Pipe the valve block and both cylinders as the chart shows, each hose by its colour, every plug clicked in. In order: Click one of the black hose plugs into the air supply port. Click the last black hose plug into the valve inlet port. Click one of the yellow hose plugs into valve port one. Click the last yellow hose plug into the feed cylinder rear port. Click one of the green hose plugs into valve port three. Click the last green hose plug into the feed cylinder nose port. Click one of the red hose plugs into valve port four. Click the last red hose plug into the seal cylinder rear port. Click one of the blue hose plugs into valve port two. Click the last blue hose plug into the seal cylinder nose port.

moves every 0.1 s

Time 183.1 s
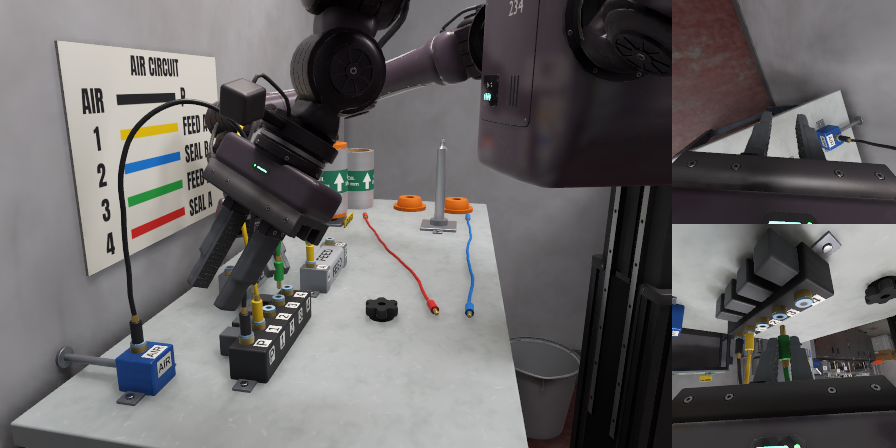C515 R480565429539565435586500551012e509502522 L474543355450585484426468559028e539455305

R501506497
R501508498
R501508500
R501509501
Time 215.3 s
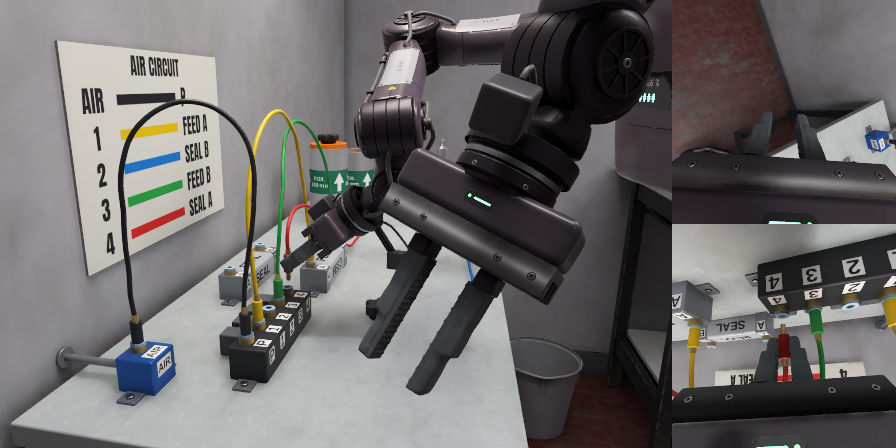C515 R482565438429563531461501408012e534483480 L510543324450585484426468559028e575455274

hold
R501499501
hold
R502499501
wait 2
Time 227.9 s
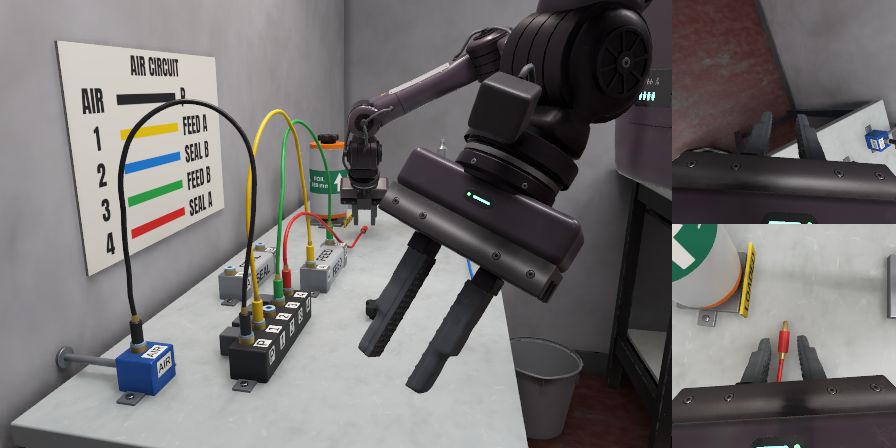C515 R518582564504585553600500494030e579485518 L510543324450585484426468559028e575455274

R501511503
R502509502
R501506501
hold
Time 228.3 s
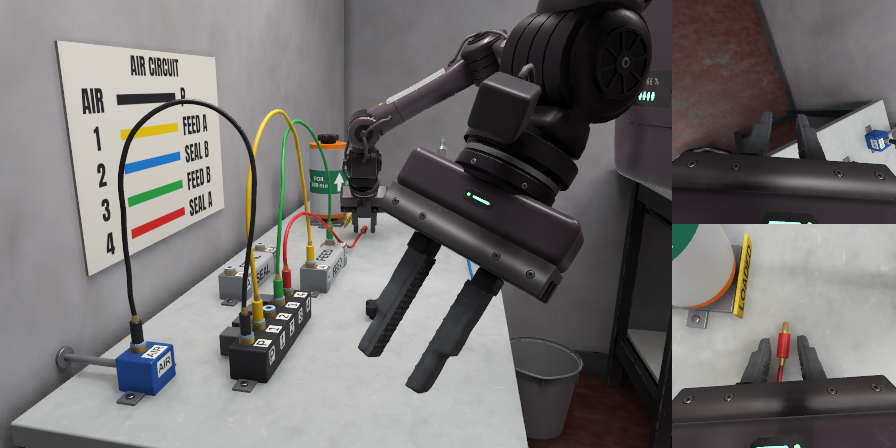C515 R518587565503585553600500494030e577487517 L510543324450585484426468559028e575455274

R501500500500500501470
hold
hold
hold
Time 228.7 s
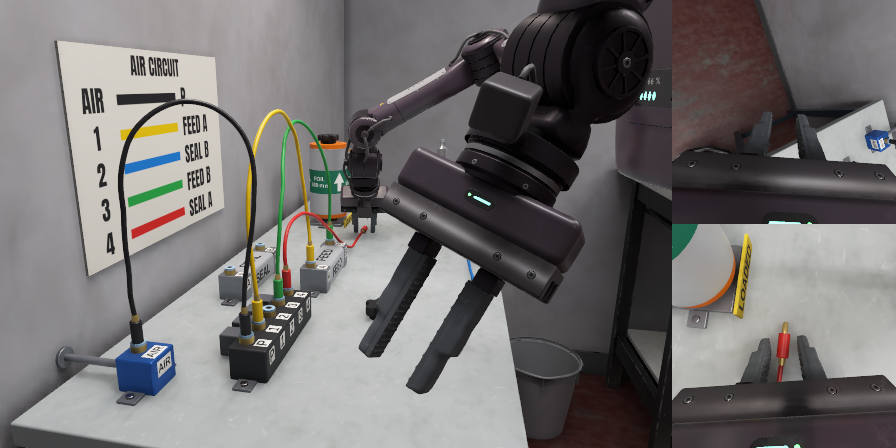C515 R518587565503585553600500494030e577487517 L510543324450585484426468559028e575455274

hold
hold
hold
hold
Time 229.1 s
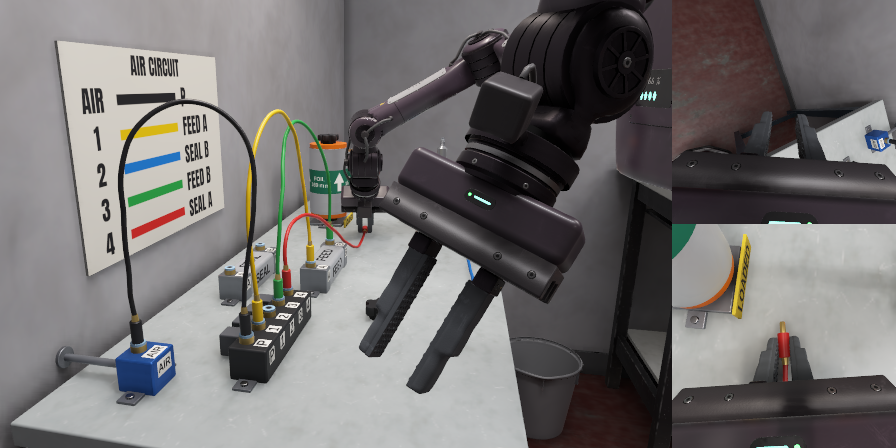C515 R518587565503585553600500494012e577487517 L510543324450585484426468559028e575455274

hold
hold
R497495497499500501500
R495489495498500503500
R491482491495500506500
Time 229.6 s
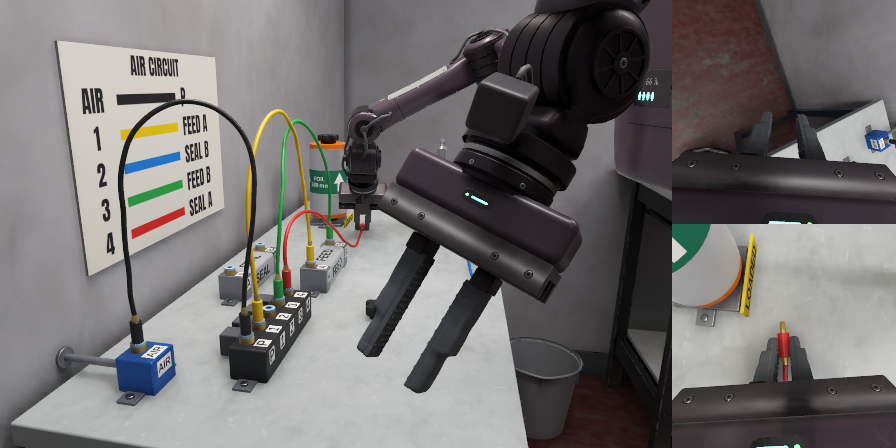C515 R516584564501586551600503494012e579486518 L510543324450585483426468559028e575455274

R487478487493501508500
R481478483491501511500
R476480479489500512500
R472482475487500512500
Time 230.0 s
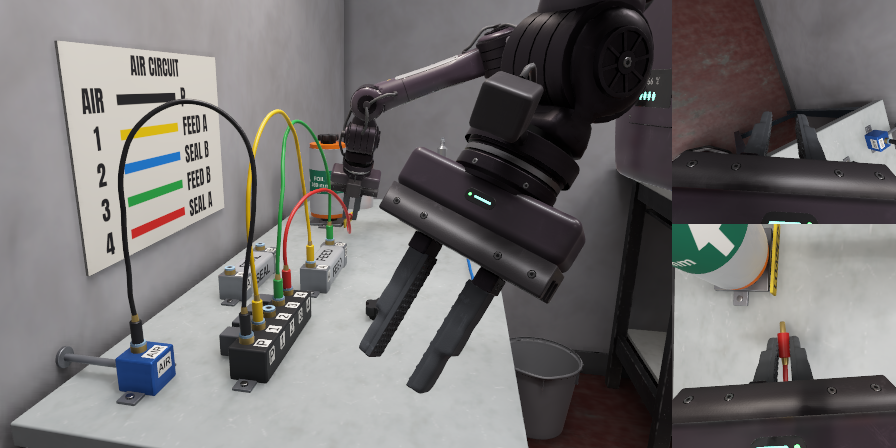C515 R507575556486592537598518492012e584484520 L510543324450585484426468559028e575455274

R468483471486500512500
R466485466486499511500
R465485462486499510500
R465486459485499509500
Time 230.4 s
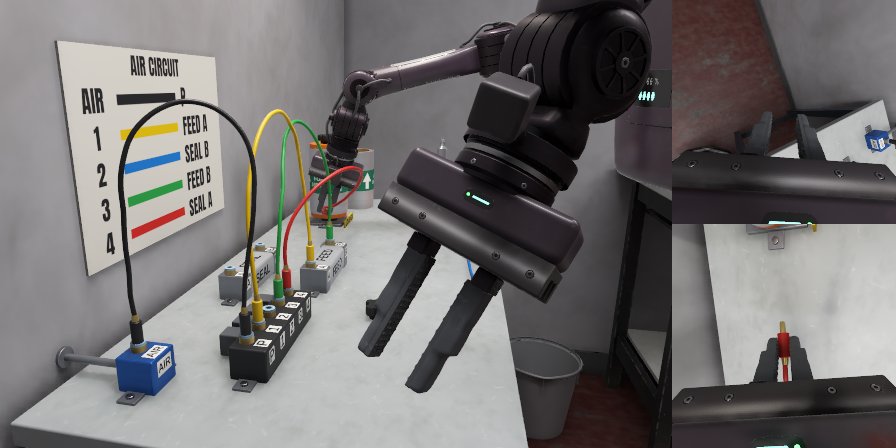C515 R491569541471594517594531487012e583483519 L510543324450585483426468559028e575455274

R466488457485498508500
R468489456485498507500
R469490454485498506500
R471490453485498504500
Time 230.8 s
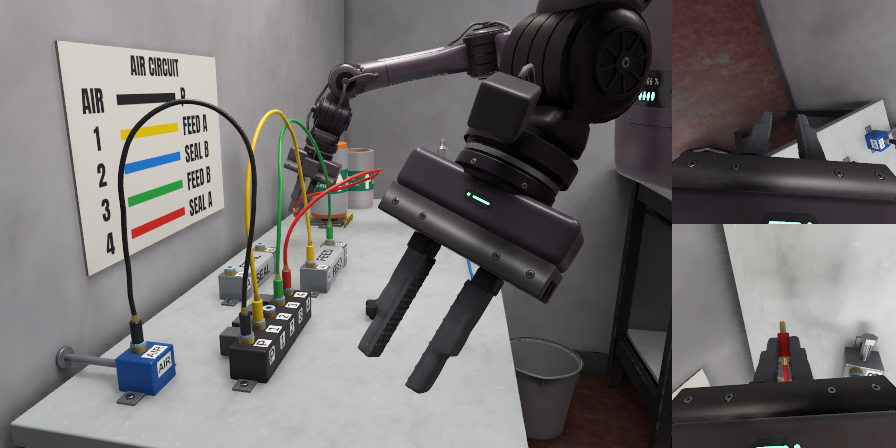C515 R477565522462592494591536482012e577484517 L510543324450585484426468559028e575455274

R473490452485498503500e477498492
R475491450484498503500
R477492449484499503500
R480494449484499501500
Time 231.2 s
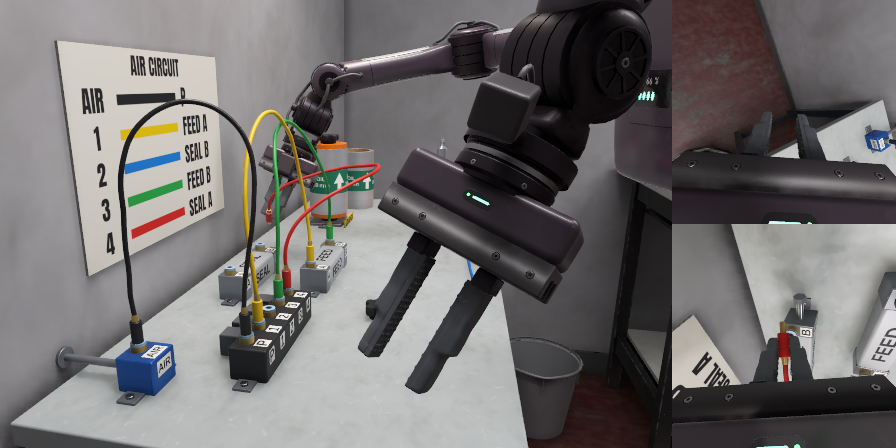C515 R466562500460587472591534475012e569484514 L510543324450585484426468559028e575455274

R482494450483499500500
R484495451482499500500
R487496453482499499500
R490498458482500498500
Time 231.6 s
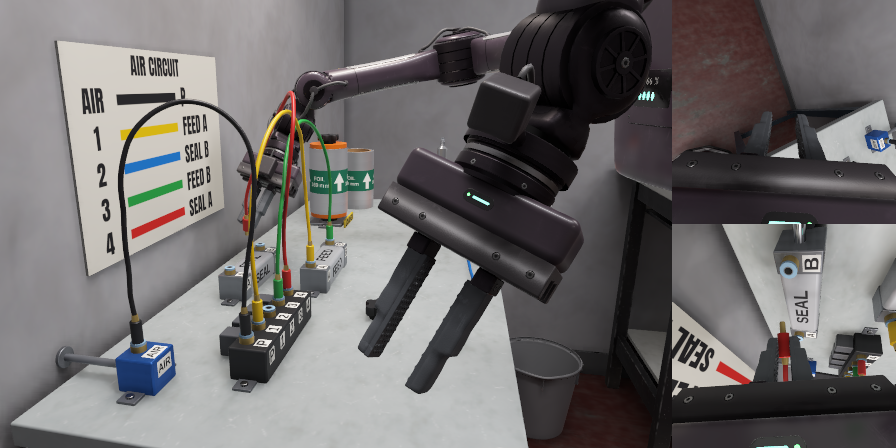C515 R459560479462577449592525469012e561487510 L510543324450585484426468559028e575455274

R492499462482501497500
R495501467482501496500
R497503472483501496500
R498505478484502496500
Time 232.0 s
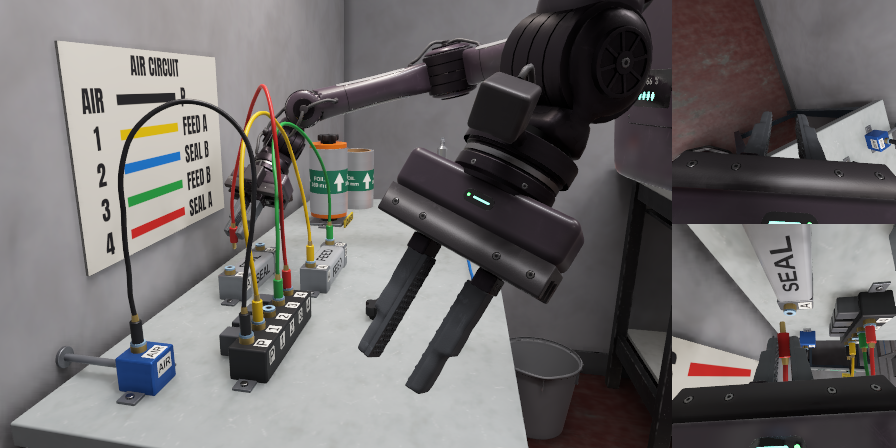C515 R456562466465563431592510462012e556493505 L510543324450585484426468559028e575455274

R499506483486502496500
R500506488489501497500
R501504493493501498500
R502502497
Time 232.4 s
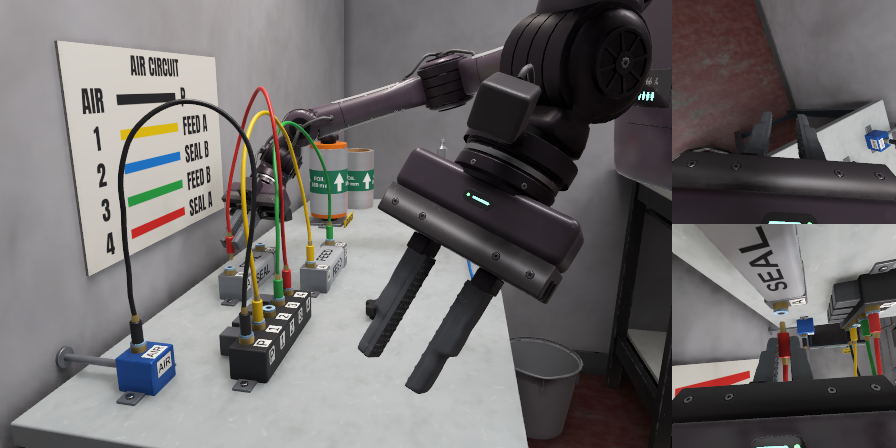C515 R456564461466554423592500460012e554498502 L510543324450585484426468559028e575455274

hold
R501499499
hold
hold
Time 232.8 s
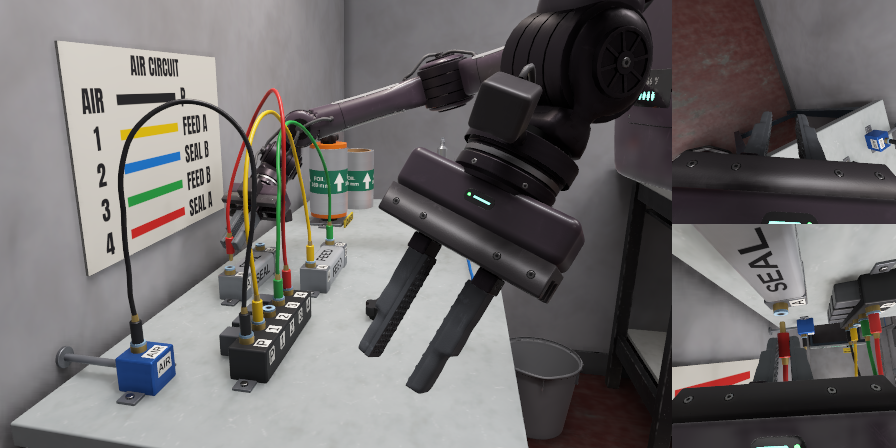C515 R455565461466554423592500460012e553498502 L510543324450585484426468559028e575455274

hold
hold
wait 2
R501500497
R500501496
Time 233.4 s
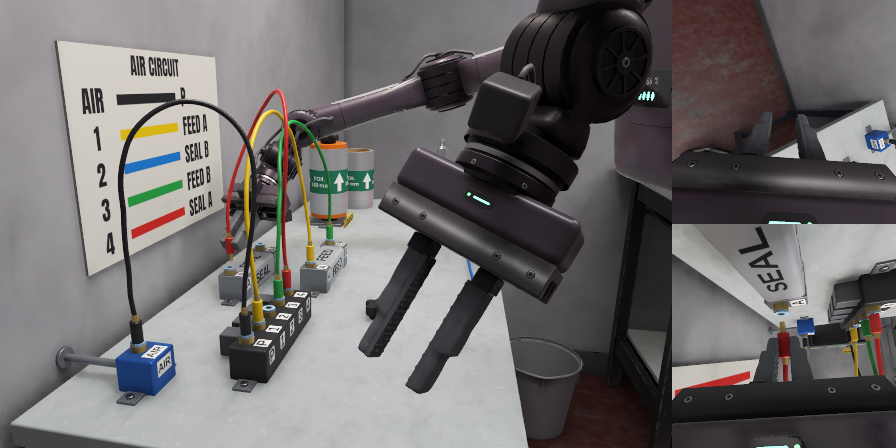C515 R455565461466554423592500460012e553498502 L510543324450585484426468559028e575455274

R500502497
R501502499
R501504499
R501507499
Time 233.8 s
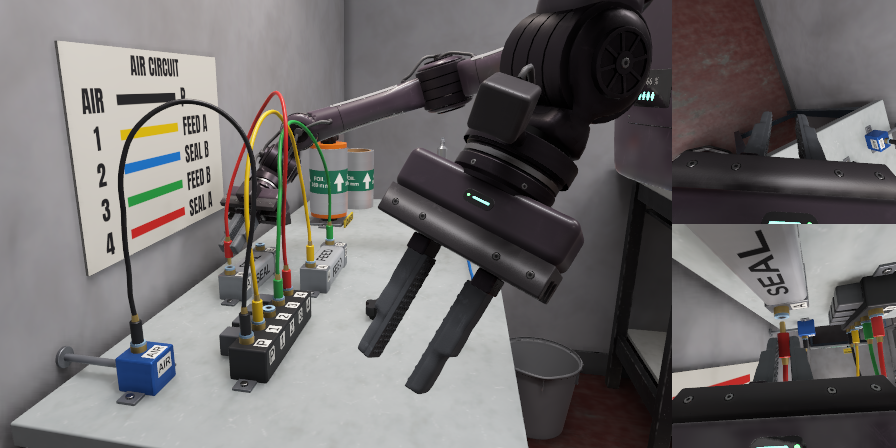C515 R455566461466554423592500460012e552499501 L510543324450585484426468559028e575455274

R502510499
R502510499
R502508499
hold
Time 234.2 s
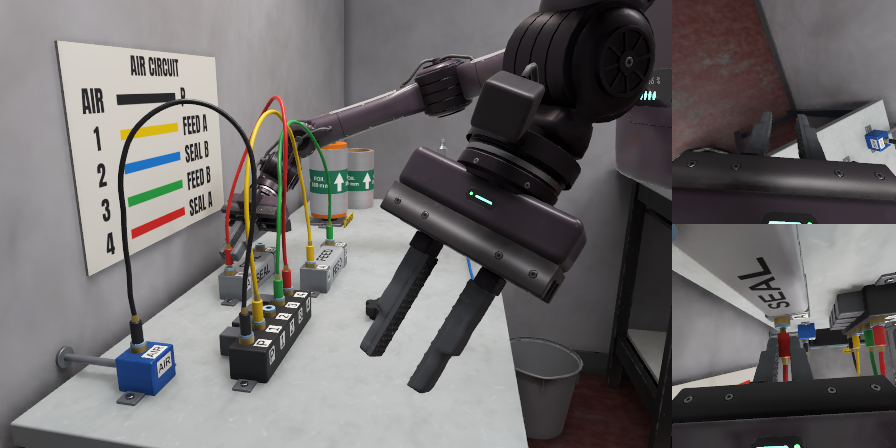C515 R455569461466553423592501460012e552501500 L511543324450585484426468559028e575455274

hold
hold
hold
hold
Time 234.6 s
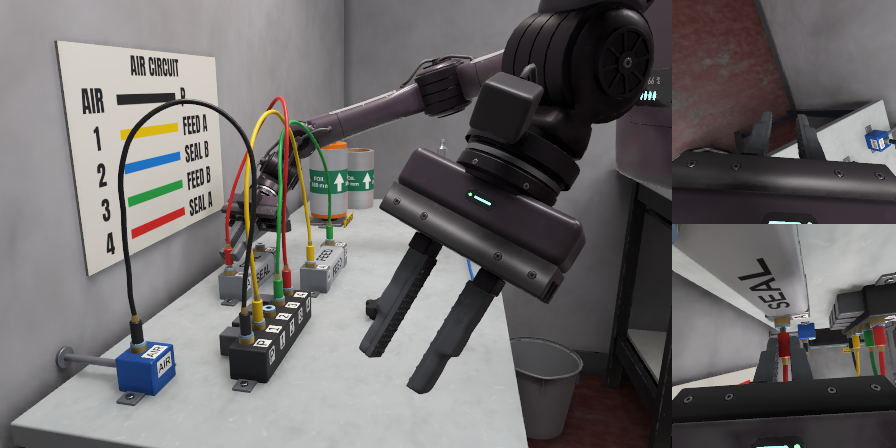C515 R455569461466553423592500460012e552501499 L510543324450585484426468559028e575455274

hold
R502510499
R502516499
R502519499
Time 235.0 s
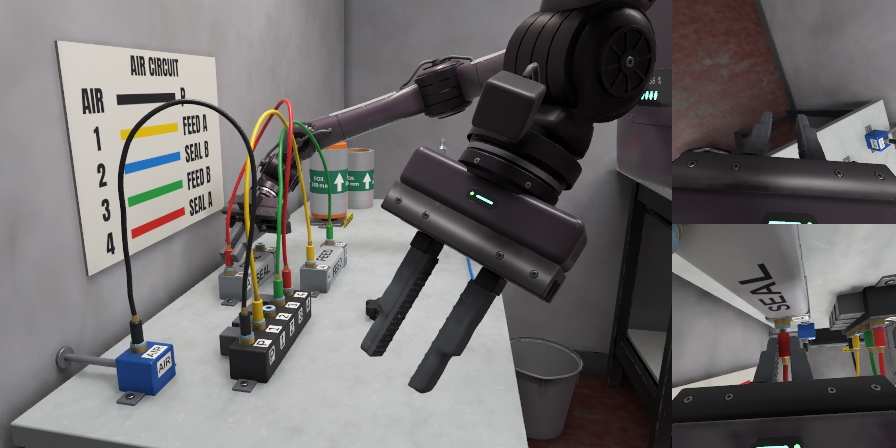C515 R455570461466552422592501460012e551501499 L511543324450585484426468559028e575455274

R502522499
R501519499
R502518499
R502512499e501499502
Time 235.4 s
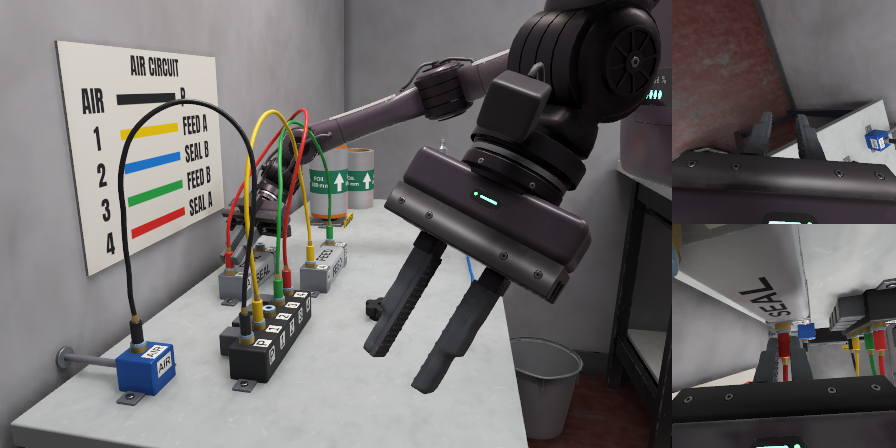C515 R455571461465551421592501460012e550502497 L511543324450585484426467559028e574455274

R502505499e503496505
R502500499e502495504
R502497499
R502496499
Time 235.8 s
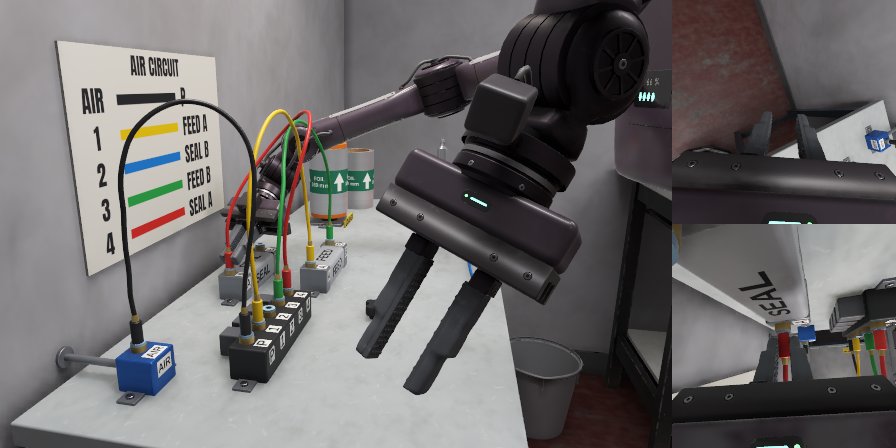C515 R455571461466554423592500460012e552500500 L510543324450585484426468559028e575455274

hold
hold
hold
hold
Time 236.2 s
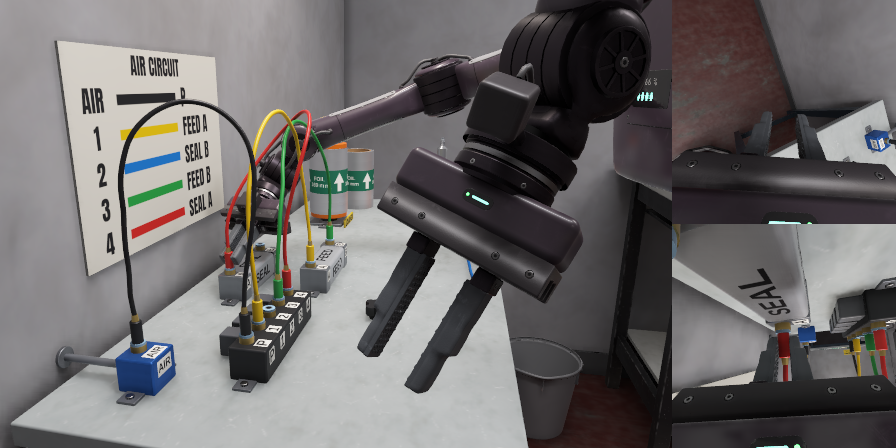C515 R455571461466554423592500460012e552500500 L510543324450585484426468559028e575455274

hold
hold
R502498499
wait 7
R502498499500500500515
hold
hold
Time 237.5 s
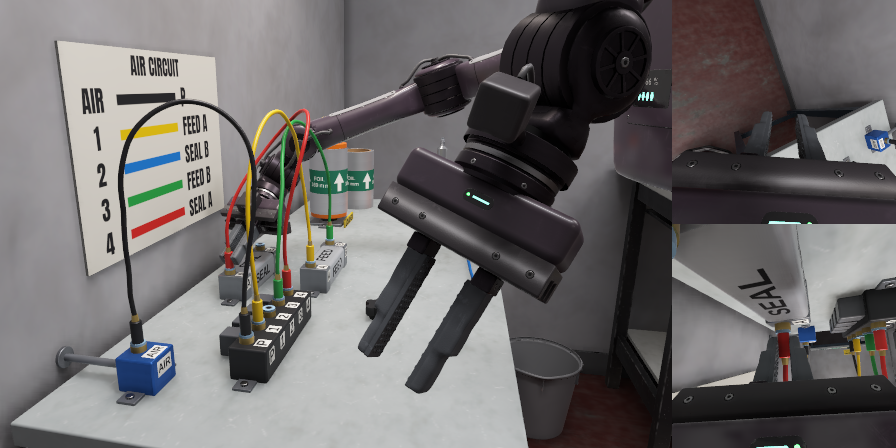C515 R455571461466554423592500460012e552500500 L510543324450585484426468559028e575455274

hold
R502499499
hold
hold
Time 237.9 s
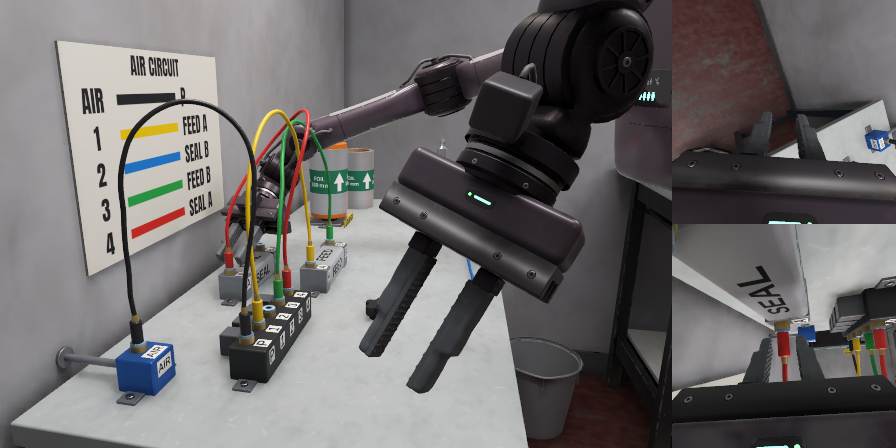C515 R455571460466554423592500460027e552500500 L510543324450585484426468559028e575455274

R503496504
R505489511
R508482519
R509479526
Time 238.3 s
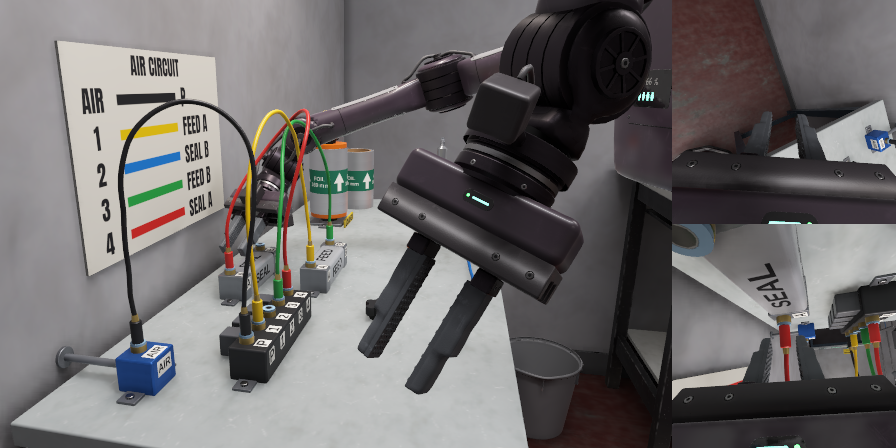C515 R456567465466554423592500460027e554498502 L510543324450585484426468559028e575455274

R508477530
R505476531
R501476531
R498476531
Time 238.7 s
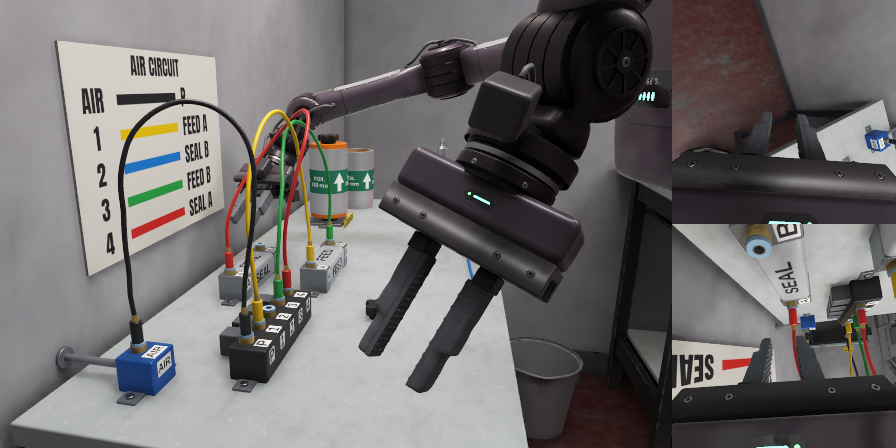C515 R458557479466554423592500460027e554492504 L510543324450585483426468559028e575455274

R496479526
R496483519
R498489510
R500494503
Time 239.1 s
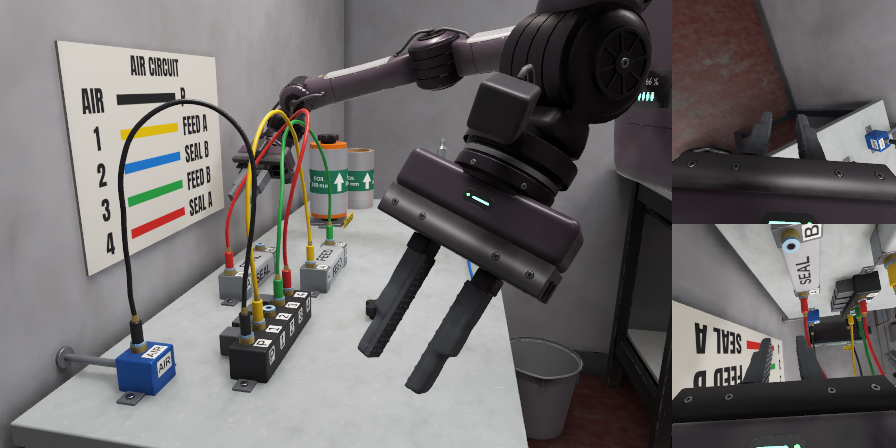C515 R456550489466554423592500460027e548488499 L510543324450585484426468559028e575455274

hold
hold
hold
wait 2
R503499498
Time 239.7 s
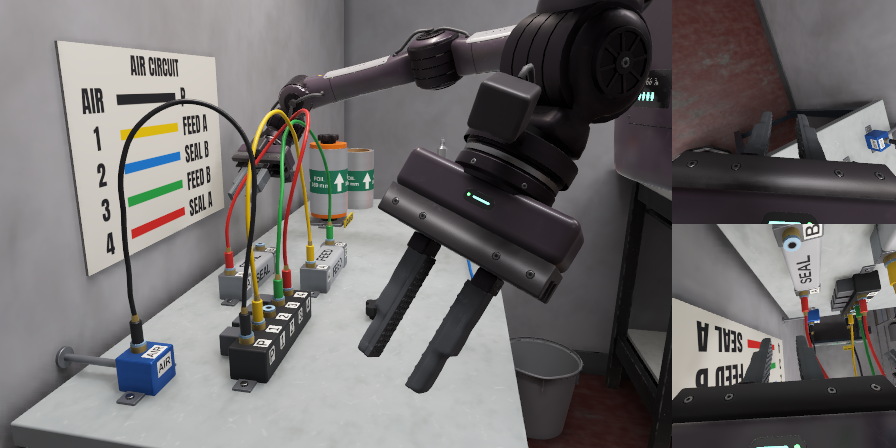C515 R456550489466554423592500460027e548488499 L510543324450585484426468559028e575455274

hold
R503499499
hold
hold
R502496500501500503500
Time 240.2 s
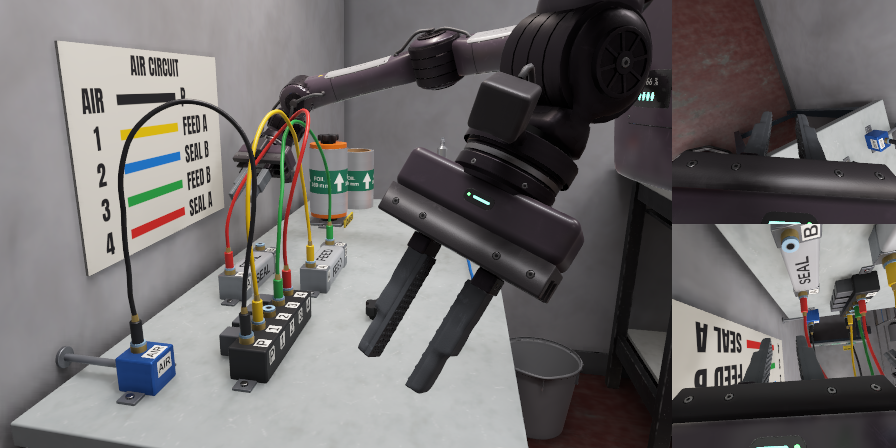C515 R456550489466554423592500460027e549488500 L510543324450585484426468559028e575455274

R504492501503499505500
R507488503505497509500
R509485505507496512500
R512485507509495513500
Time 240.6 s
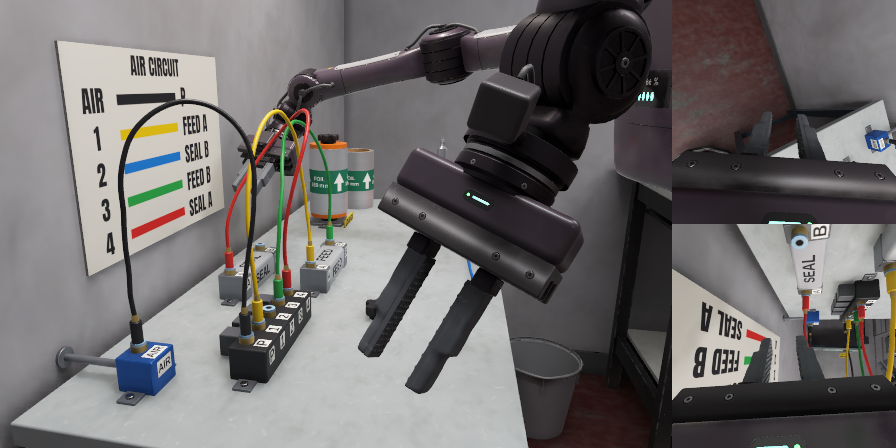C515 R458546491462555426592514464027e556485506 L510543324450585484426468559028e575455274

R514486509510494514500
R516488510510494515500
R518490511511493515500
R520491512511493514500
